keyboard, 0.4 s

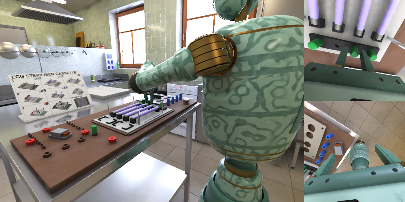R 339 111 1115, 0 100 0, 99 0 14, 110. L -25 253 943, 0 100 1, -80 0 61, 34. Base. Camera 323, -1 26 97, 100 3 0

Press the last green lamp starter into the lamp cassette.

L> a6 r31 s8
